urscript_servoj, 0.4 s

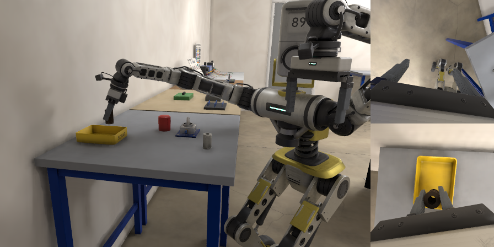R joints 112 35 -107 41 -87 81 -148, 644 -413 100, 35 -18 -92, -46 -89 0, 31. L joints -19 138 38 82 134 -103 22, 401 323 229, 0 0 -100, 0 -100 0, 110. Torso joints 231. Base. Camera 970 675 365, -52 -81 -26, -84 54 0
servoj([1.9527, 0.6131, -1.8746, 0.7153, -1.5219, 1.4093, -2.5875]) # right
rq_move(182) # right
servoj([-0.3262, 2.4088, 0.6628, 1.4321, 2.3434, -1.8056, 0.3798]) # left
rq_move(0) # left
set_torso([0.231])
set_base([0.000, 0.000, 0.0000])

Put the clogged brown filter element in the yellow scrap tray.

servoj([1.9267, 0.6405, -1.8788, 0.7692, -1.5330, 1.3744, -2.5538]) # right
rq_move(201) # right
set_base([0.000, 0.000, 0.0003])
